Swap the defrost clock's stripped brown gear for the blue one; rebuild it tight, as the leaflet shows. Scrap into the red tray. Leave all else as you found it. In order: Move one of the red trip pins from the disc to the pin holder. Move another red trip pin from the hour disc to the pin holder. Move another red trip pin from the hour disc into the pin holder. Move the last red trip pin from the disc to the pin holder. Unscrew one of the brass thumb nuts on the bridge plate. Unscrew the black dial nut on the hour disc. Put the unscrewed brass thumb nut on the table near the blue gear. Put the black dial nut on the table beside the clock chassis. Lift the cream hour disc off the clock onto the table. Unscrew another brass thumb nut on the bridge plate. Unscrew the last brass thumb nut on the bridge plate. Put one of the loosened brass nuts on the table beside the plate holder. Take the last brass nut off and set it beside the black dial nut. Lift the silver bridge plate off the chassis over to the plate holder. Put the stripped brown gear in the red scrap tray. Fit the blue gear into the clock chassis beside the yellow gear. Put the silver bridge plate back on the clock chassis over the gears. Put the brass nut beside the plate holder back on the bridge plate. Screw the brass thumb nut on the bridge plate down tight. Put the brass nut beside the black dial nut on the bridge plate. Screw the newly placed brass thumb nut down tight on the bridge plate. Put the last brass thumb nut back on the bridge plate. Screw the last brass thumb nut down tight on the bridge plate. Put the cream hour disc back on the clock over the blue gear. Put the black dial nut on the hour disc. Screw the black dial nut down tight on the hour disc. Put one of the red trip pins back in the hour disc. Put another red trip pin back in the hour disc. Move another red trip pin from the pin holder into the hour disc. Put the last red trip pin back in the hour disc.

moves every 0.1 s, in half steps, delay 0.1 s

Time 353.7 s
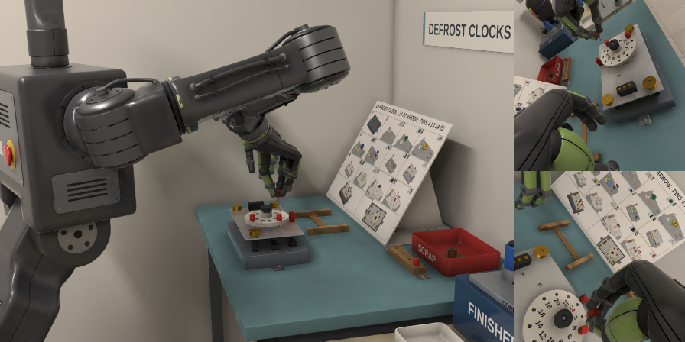C514 R504593581501600500579500561002t515537624i524555626m506553625r490543556l478542551e520517501 L496596639500600500451500587048t515484624i523422626m506422625r490459566l478461560e418559638

R422516524499488502500
R454526513
R484530504502498501500e494514521
R499518498e498506508
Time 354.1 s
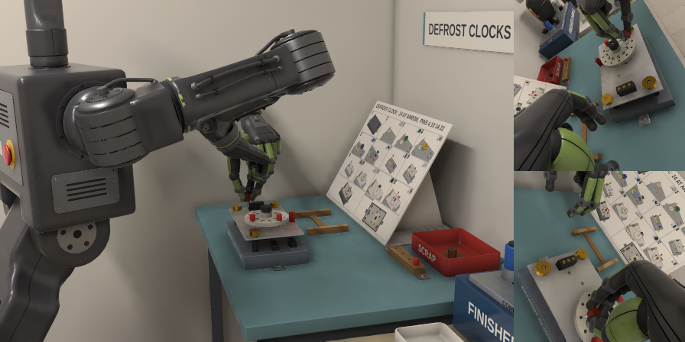C514 R491597586500600499575500566002t515537624i524555626m507553625r490543556l478542551e516520513 L496596639500600500451500587048t515484624i523422626m506422625r490459566l478461560e418559638

R501504496e499504502
hold
hold
hold
hold
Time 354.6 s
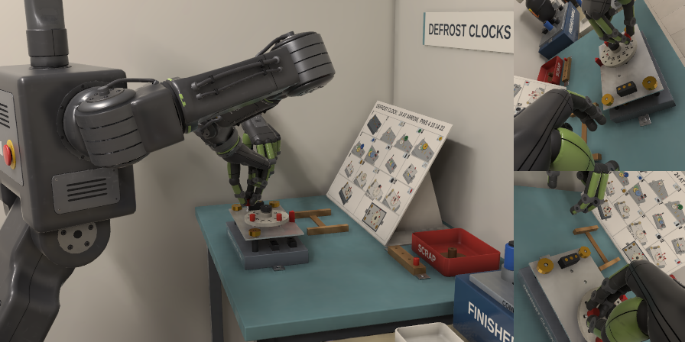C514 R491599586500600500575500566002t515537624i524555626m507553625r490543556l478542551e516520514 L496596639500600500451500587048t515484624i523422626m506422625r490459566l478461560e418559638

R501498496
hold
R501498496
hold
hold
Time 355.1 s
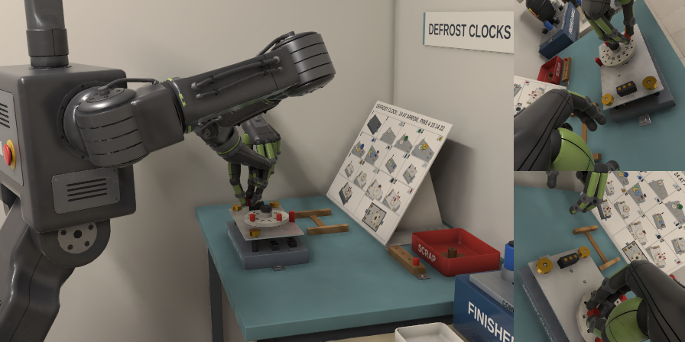C514 R491599586500600500575500566002t515537624i524555626m507553625r490543556l478542551e516520514 L496596639500600500451500587048t515484624i523422626m506422625r490459566l478461560e418559638

R499502498498500493500
R499506498497500489500
R497506497498500491500
R499506498
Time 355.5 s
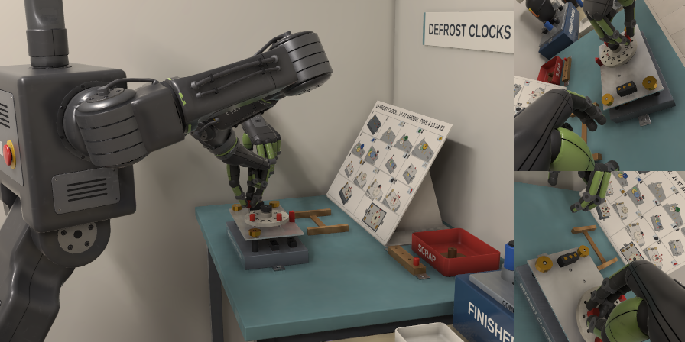C514 R491600586505600499575497566002t515537624i524555626m507553625r490543556l478542551e515520516 L496596639500600500451500587048t515484624i523422626m506422625r490459566l478461560e418559638

R501506496
R503506497
R501504496
R499504498
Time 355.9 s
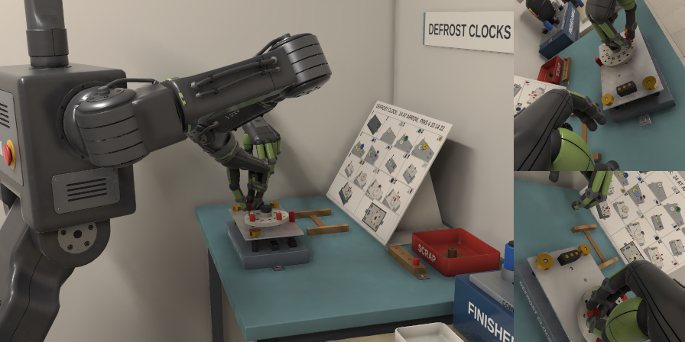C514 R491601586506600499575497566002t515537624i524555626m507553625r490543556l478542551e515521517 L496596639500600500451500587048t515484624i523422626m506422625r490459566l478461560e418559638

R499504498
R501502498
hold
hold
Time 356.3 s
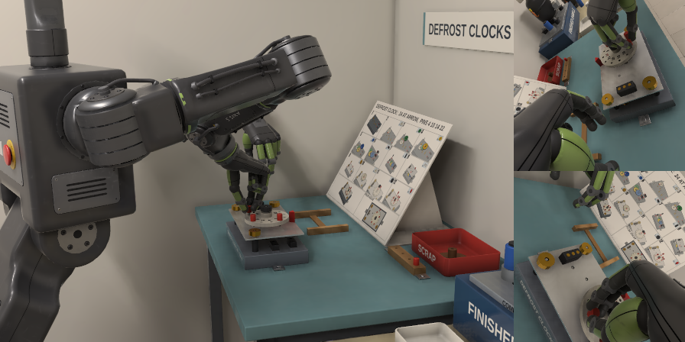C514 R491603586506600498575497566002t515537624i524555626m507553625r490543556l478542551e515522517 L496596639500600500451500587048t515484624i523422626m506422625r490459566l478461560e418559638

R499504498
R499510498t500509498i498493498m499497499
R499508496t500503499i499498499m500499499
Rt500499500i500501500m500501500
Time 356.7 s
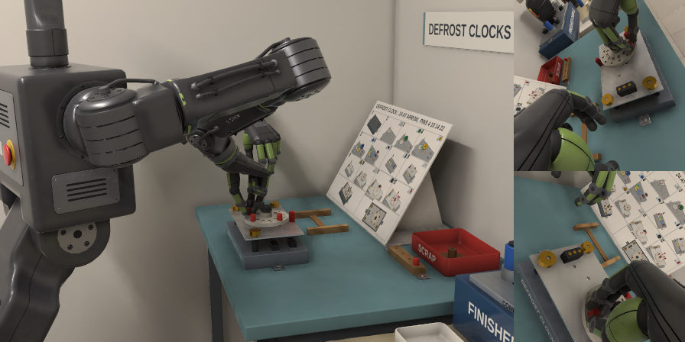C514 R491604586506600499575497566003t514536624i524555626m506554625r490543556l478542551e515523517 L496596639500600500451500587048t515484624i523422626m506422625r490459566l478461560e418559638

Rt500497500i500503500m501503500
R501498498500502500500t500495500i500505500m500505500
Rt500492500i500509499m500511500r500498504l500498504
R499496498t501495500i500507499m500509500r500499503l500499503
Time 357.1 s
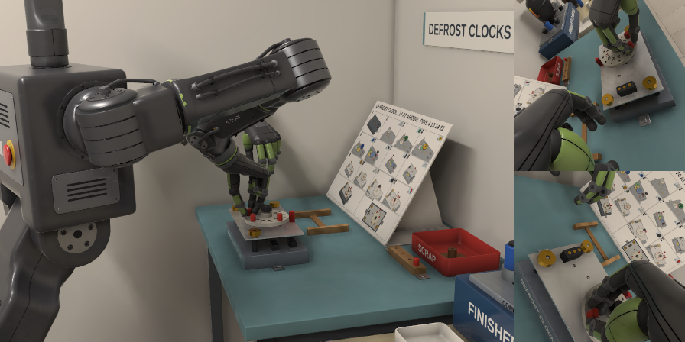C514 R491604586506600498576497565014t514531624i524560626m507560625r490542556l478541551e515523517 L496596639500600500451500587048t515484624i523422626m506422625r490459566l478461560e418559638

R499482498t501499501i500504500m500505500r500498507l501498506
R504468495r500499504l501500503
R528462483500504500500t500501500m500499500l500500503
R555466469500508500500i500499500r500500502l500500502
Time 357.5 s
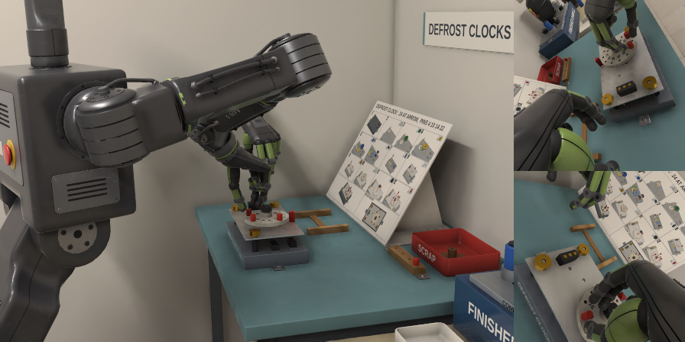C514 R493599585505600499576497565020t515530625i524565626m507565625r490540562l478540557e516520514 L496596639500600500451500587048t515484624i523422626m506422625r490459566l478461560e418559638

R584480456500512500500
R594492451501512502500r500500502
R599496450501514502500r500500502l501500501
R598496452501514502500r500500502
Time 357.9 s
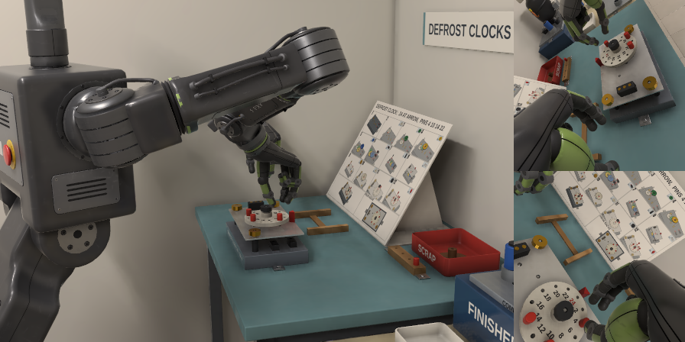C514 R510597577504600498581498558019t515530624i524564626m507564625r490540564l478540558e520518502 L496596639500600500451500587048t515484624i523422626m506422625r490459566l478461560e418559638

R598496452502514501500
R599496450502514501500l500499501
R597498450502514501500
R596498452502514501500e503504449
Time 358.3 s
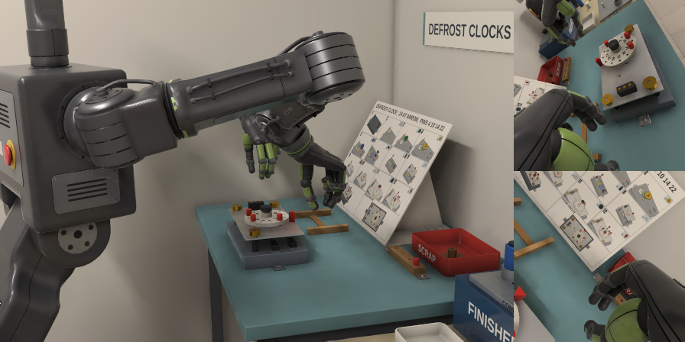C514 R535597565503600499588498548019t515530624i524564626m507564625r490540566l478539560e524520482 L496596639500600500451500587048t515484624i523422626m506422625r490459566l478461560e418559638

R598498452499514502500
R595496454499514502500
R596496452502514501500
R596500452502514501500
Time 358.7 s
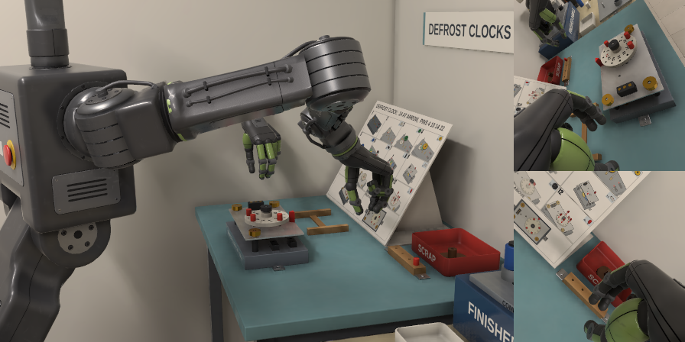C514 R553597556501600499592500540019t515530624i524564626m507564625r490540566l478539560e524521475 L496596639500600500451500587048t515484624i523422626m506422625r490459566l478461560e418559638

R591514454502514501500
R581532460502512501500
R552558474
R522576488e507536519
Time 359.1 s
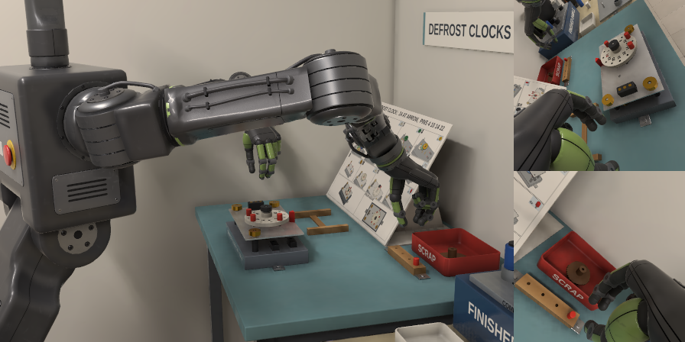C514 R572602547500600500595500531019t515530624i524564626m507564625r490540566l478539560e525525470 L496596639500600501451500587048t515484624i523422626m506422625r490459566l478461560e418559638

R505566497
R498542501
R496518501
hold
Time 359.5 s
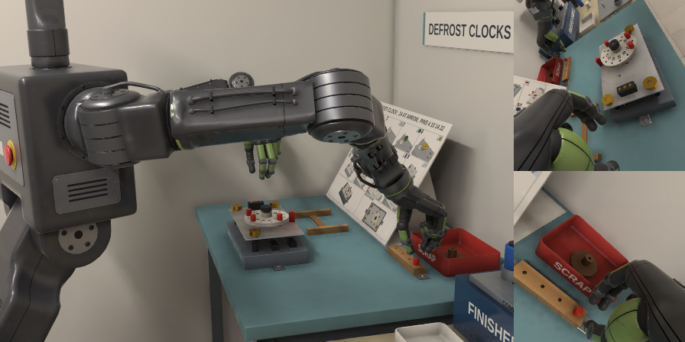C514 R574615546500600500595500531019t515530624i524564626m507564625r490540566l478539560e526532473 L496596639500600501451500587048t515484624i523422626m506422625r490459566l478461560e418559638

hold
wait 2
R496498501
hold
R496496501
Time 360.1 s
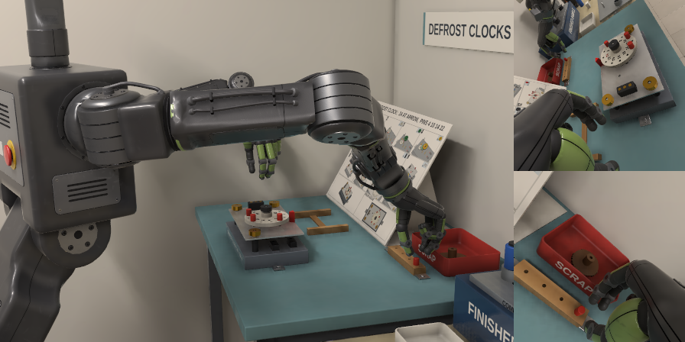C514 R574615546500600500595500531019t515530624i524564626m507564625r490540566l478539560e526532473 L496596639500600501451500587048t515484624i523422626m506422625r490459566l478461560e418559638

hold
hold
R498498499
R499504504500502500500
R498514512
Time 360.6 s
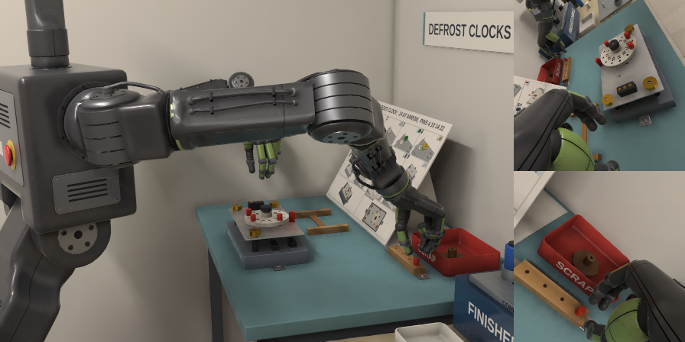C514 R574615547500600500595500531019t515530624i524564626m507564625r490540566l478539560e526532473 L496596639500600501451500587048t515484624i523422626m506422625r490459566l478461560e418559638

R497520516
R497524510
R498520501
R499510498
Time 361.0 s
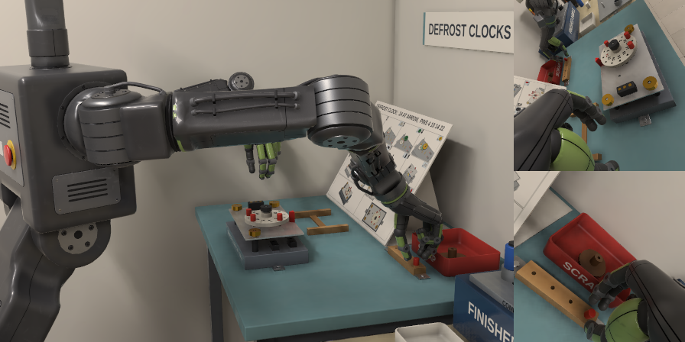C514 R573620549500600500595500530019t515530624i524564626m507564625r490540566l478539560e526535477 L496596639500600501451500587048t515484624i523422626m506422625r490459566l478461560e418559638

Rt500504500i500494500m500495500
hold
R498498499500498500500t500504500i500494500m500495500
Rt500504501i500494500m500495500
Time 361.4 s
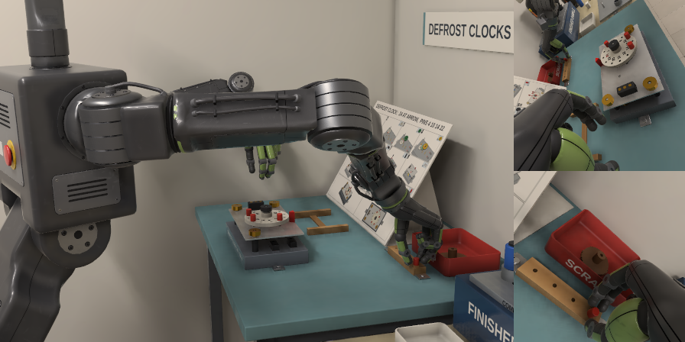C514 R574621549500600500595500531011t515533624i524559626m507560625r490540566l478539560e526536477 L496596639500600501451500587048t515484624i523422626m506422625r490459566l478461560e418559638

Rt500503500i500494500m500495500
Rt500504500i500493499m500495500
Rt500503499i499497499m499498499
Rt501508497i498496498m499497498r500500499l501500499
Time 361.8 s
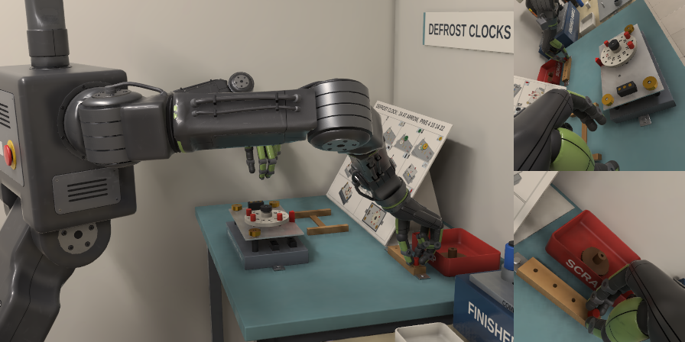C514 R574621549500600500595500531005t515535625i525554626m507556626r490540566l478539560e526536477 L496596639500600501451500587048t515484624i523422626m506422625r490459566l478461560e418559638

Rt501513496i498495498m499495497r500500497l501500497
Rt501514495i498494497m500494497
Rt501513496i498493497r500500497
Rt501512496i498492497r500500497l501501497
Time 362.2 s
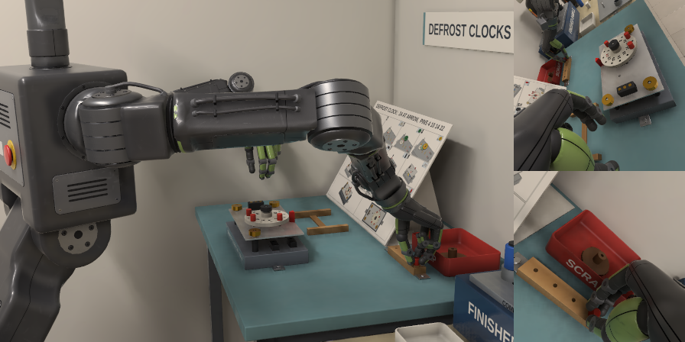C514 R574621549500600500595500531003t515537624i524554626m506556625r490540563l479539557e526536477 L496596639500600501451500587048t515484624i523422626m506422625r490459566l478461560e418559638

Rm499493497
R496494499r500500497
R496490499r500501497l500500498
R499484498
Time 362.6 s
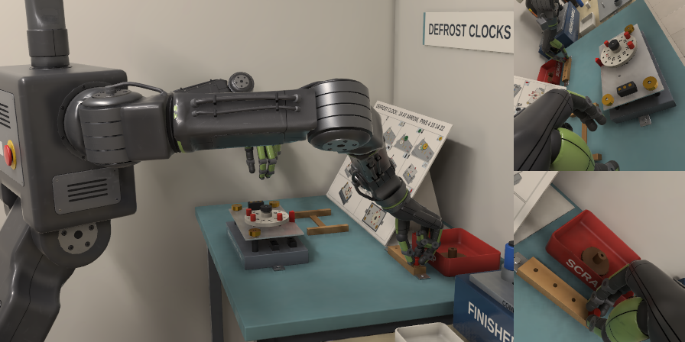C514 R573621549500600500595500531002t515537624i524554626m506555625r490540561l479540555e526536477 L496596639500600501451500587048t515484624i523422626m506422625r490459566l478461560e418559638

R499480498r500501497l500500498
R496474499
R496468499
R498452499r500501499l500501499
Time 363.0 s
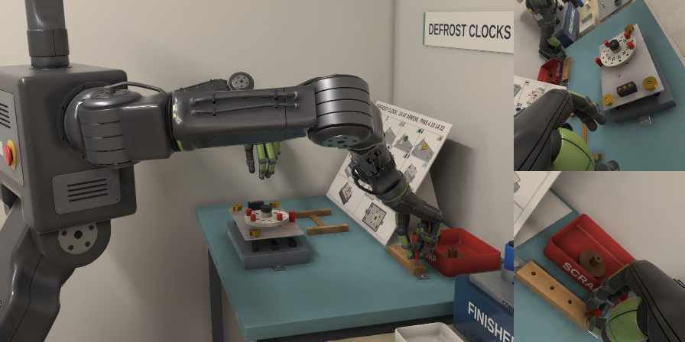C514 R573617549500600500595500531002t515537624i524553626m506555625r490541557l479540552e526534476 L496596639500600501451500587048t515484624i523422626m506422625r490459566l478461560e418559639

R499430498
R491416503500498500500
R473416513t501512496r499501499l500501499e493456496
R463434520498490499500
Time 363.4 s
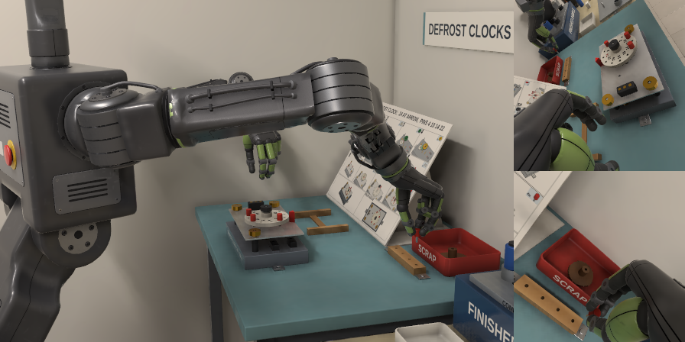C514 R573604549500600500595500532002t515537624i524553626m506555625r490542556l478541551e525527473 L496596639500600501451500587048t515484624i523422626m506422625r490459566l478461560e418559638

R455462526498476499500
R444486533500468500500
R434496539500466500500
R424500544500464500500
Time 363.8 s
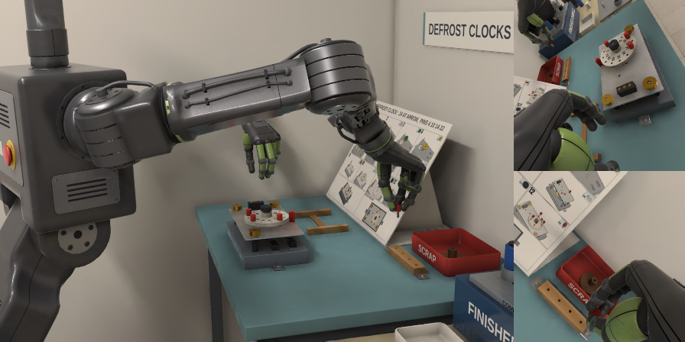C514 R563594555500600500589500546002t515537624i524553626m506555625r489542556l478542551e524522472 L496596639500600500451500587048t515484624i523422626m506422625r490459566l478461560e418559638

R421498547500464500500
R421498547499464502500
R422498545499466502500e500492529
R422500545500466500500e499490531
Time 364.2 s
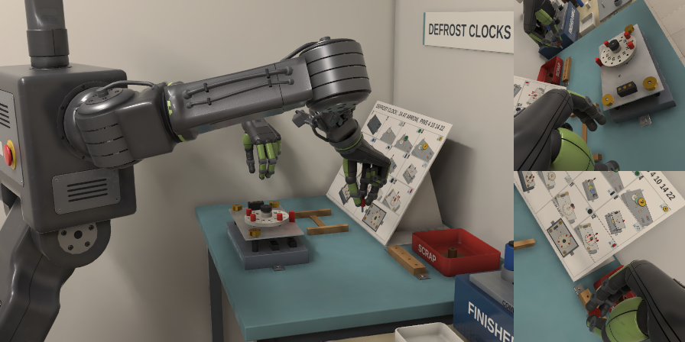C514 R547594565500600500573500568002t515537624i524553626m506555625r489542556l478542551e524521476 L496596639500600501451500587048t515484624i523422626m506422625r490459566l478461560e418559638

R423498546500464500500
R423500546500464500500
R422500545500466500500
R422498545500466500500
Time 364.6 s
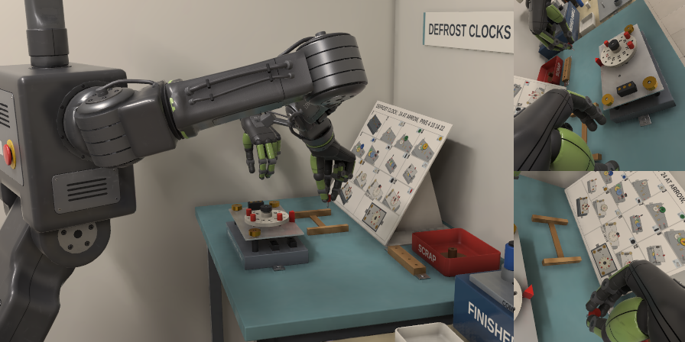C514 R531595576500600499553500585002t515537624i524553626m506555625r489542556l478542551e524520483 L496596639500600501451500587048t515484624i523422626m506422625r490459566l478461560e418559638

R424498544500466500500
R429498541500466500500
R435500537502470501500e491496543
R453508525502480501500e494502534
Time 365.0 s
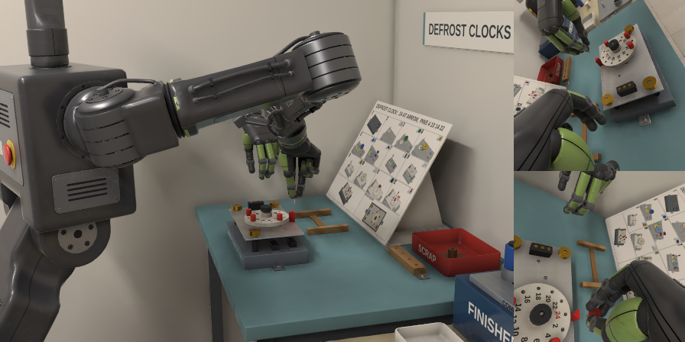C514 R514595586501600499529501596002t515537624i524553626m506555625r489542556l478542551e523520492 L496596639500600500451500587048t515484624i523422626m506422625r490459566l478461560e418559638

R478520512500490500500t500512496r500501500
R496522501
hold
R499500496
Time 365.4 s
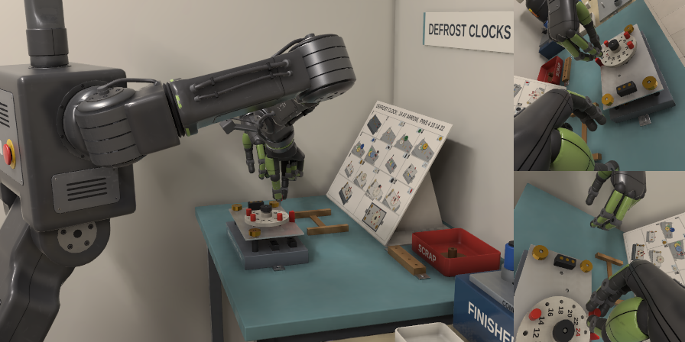C514 R508599590501600499520501598002t514537624i524553625m506555625r490543556l478542551e522521497 L496596639500600500451500587048t515484624i523422626m506422625r490459566l478461560e418559638

hold
hold
hold
hold
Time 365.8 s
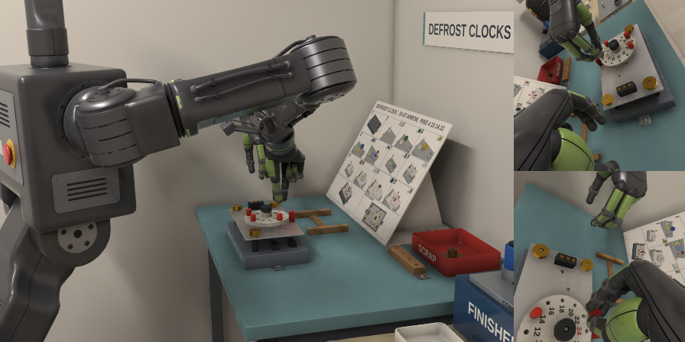C514 R508599590500600500520500598002t514537624i524553625m506555625r490543556l478542551e522521497 L496596639500600500451500587048t515484624i523422626m506422625r490459566l478461560e418559638

R501500496
hold
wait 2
R494502498502500499500
R492506498506500495500
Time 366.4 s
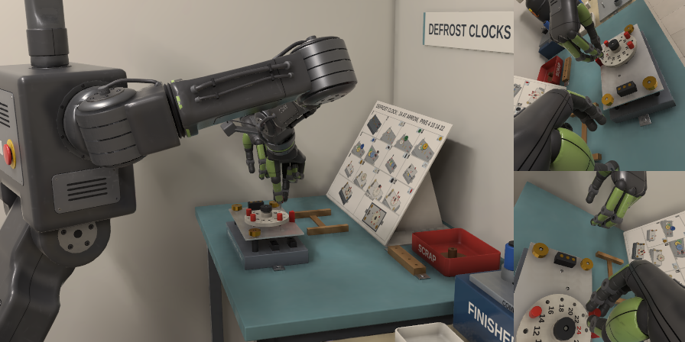C514 R508599590501600500520500598002t514537624i524553625m506555625r490543556l478542551e522522497 L496596639500600500451500587048t515484624i523422626m506422625r490459566l478461560e418559638

R492506498505500497500
R496504499
R500506500
R501506498
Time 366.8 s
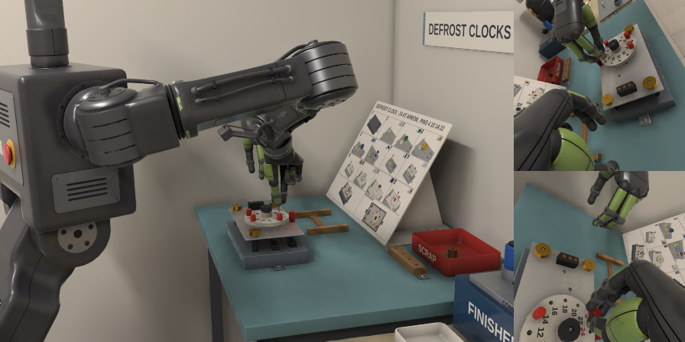C514 R507600590502600502520497598002t514537624i524553625m506555625r490543556l478542551e523523497 L496596639500600500451500587048t515484624i523422626m506422625r490459566l478461560e418559638

R501504498
R499504498
R499504498t501511496m500493496
R499502498
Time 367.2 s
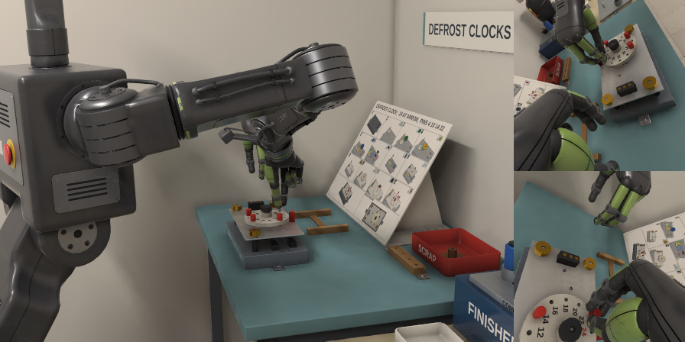C514 R508602590502600502520497598002t514537624i524553625m506555625r490543556l478542551e523524497 L496596639500600500451500587048t515484624i523422626m506422625r490459566l478461560e418559638

R499500498
hold
hold
hold
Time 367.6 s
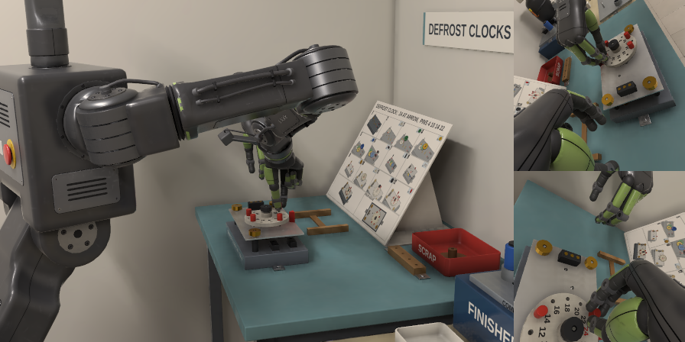C514 R508603590502600502520497598002t514537624i524553625m506555625r490543556l478542551e523525497 L496596639500600500451500587048t515484624i523422626m506422625r490459566l478461560e418559638

R499504498
R499510498
hold
R501500496
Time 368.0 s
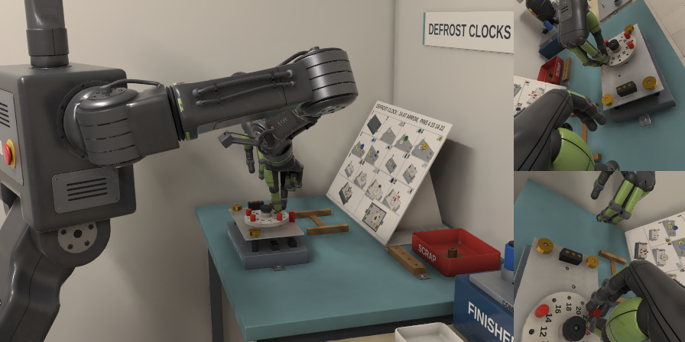C514 R508604590502600502520497598002t514537624i524553625m506555625r490543556l478542551e523526497 L496596639500600500451500587048t515484624i523422626m506422625r490459566l478461560e418559638

hold
Rt501509497i499495498m500495497
Rt500503499i500498499m500498499
Rt500499500i500501500m500501500
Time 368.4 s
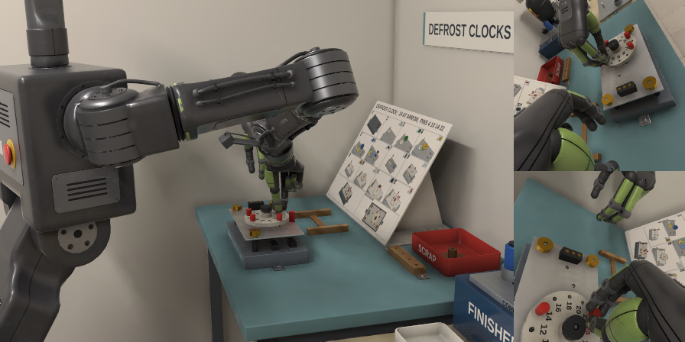C514 R508604590502600502520497598003t514536624i524553625m506555625r490543556l478542551e523526497 L496596639500600500451500587048t515484624i523422626m506422625r490459566l478461560e418559638

Rt500497500i500504500m500503500
Rt500495500i500505500m500505500
R499498498500502500500t500493500i501511500m500508500r500498504l500499504
R499496498t501494500i499509500r500499503l500499503
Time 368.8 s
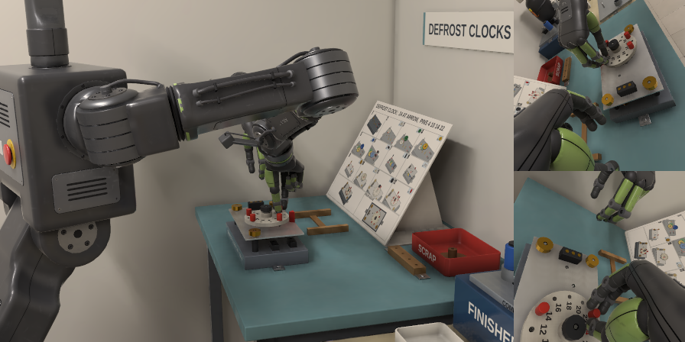C514 R508604590502600502521497598013t514531624i524559625m506561625r490543557l478541551e523526497 L496596639500600500451500587048t515484624i523422626m506422625r490459566l478461560e418559638

R499486498t501484500i499518500m500516500r500498507l501498506
R499468498t501487500i499515500m500514500r500500504l500500503
R497442495i500511500r500500504l500501503
R495424488r500500502l500500502
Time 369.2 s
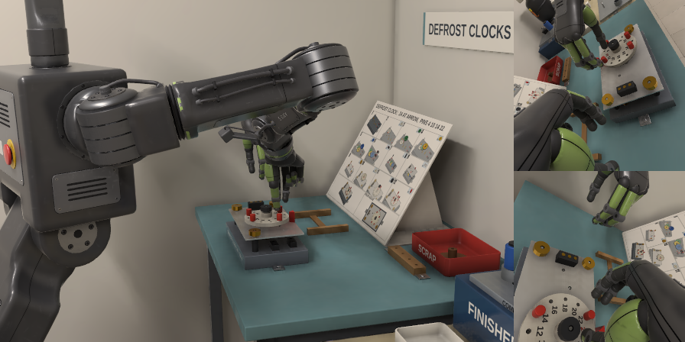C514 R508600590502600502521497598042t515518624i524576625m506575625r490541562l478540556e523524497 L496596639500600500451500587048t515484624i523422626m506422625r490459566l478461560e418559638

R493426460r500500502
R491442433e497460434
R487466411499500502500r500500501l501500501
R487490398498500501500r500499501l501500501
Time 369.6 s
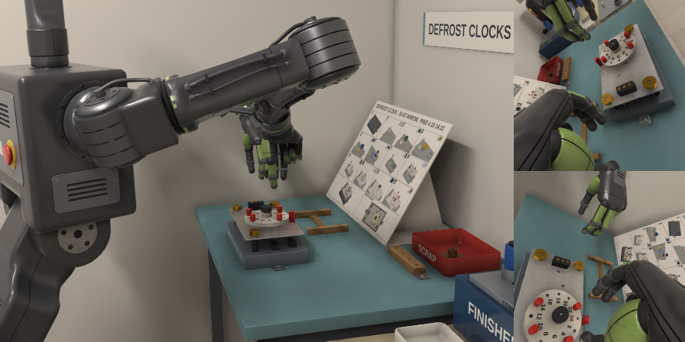C514 R506585577502600503521497598047t515516624i524578625m506577625r490541565l478540558e522514482 L496596639500600500451500587048t515484624i523422626m506422625r490459566l478461560e418559638

R488500396498500501500
R485500397497500503500r500499501l500499501
R485500404
R486500414498500501500
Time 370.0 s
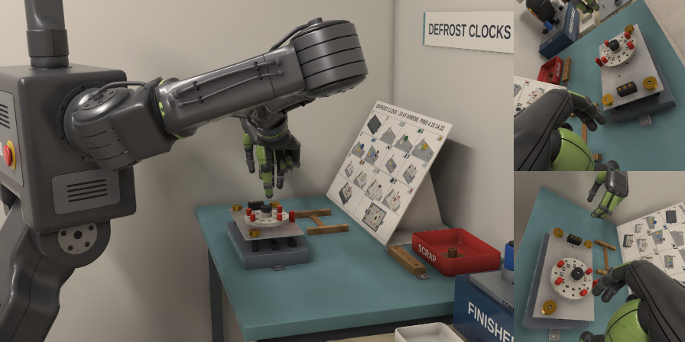C514 R503585555501600501521498598047t515516624i524578625m506577625r490540566l478539560e520516460 L496596639500600500451500587048t515484624i523422626m506422625r490459566l478461560e418559638

R490500436e483506438
R494500458498500501500l501500500
R496500480
hold
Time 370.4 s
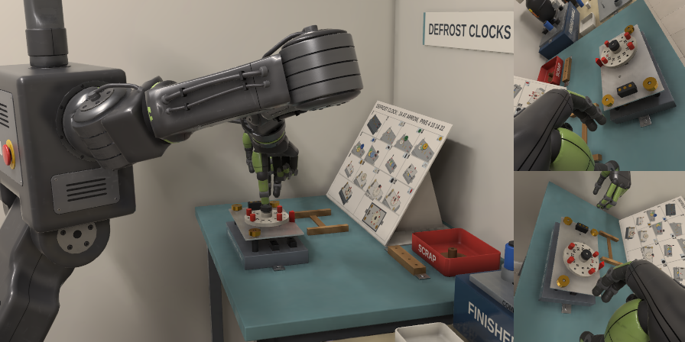C514 R502585545500600501521499598047t515516624i524578625m506577625r490540566l479539560e518517451 L496595639500600501451500587048t515484624i523422626m506422625r490459566l478461560e418559638

hold
hold
hold
hold
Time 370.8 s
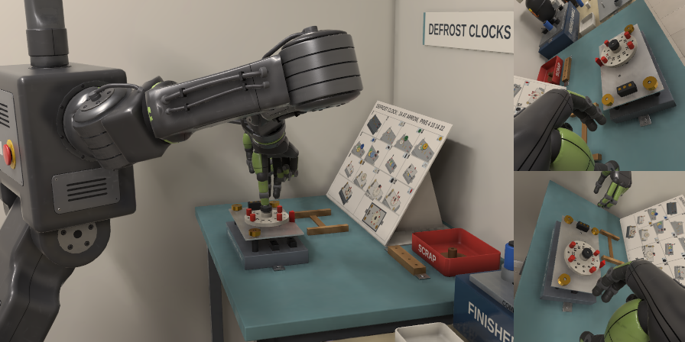C514 R502585545500600500521500598047t515516624i524578625m506577625r490540566l479539560e518517450 L496596639500600501451500587048t515484624i523422626m506422625r490459566l478461560e418559638

hold
hold
hold
hold
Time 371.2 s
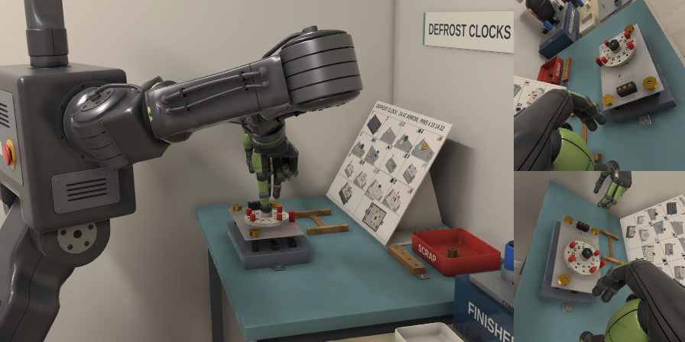C514 R502585545500600500521500598047t515516624i524578625m506577625r490540566l479539560e518517450 L496596639500600501451500587048t515484624i523422626m506422625r490459566l478461560e418559638

hold
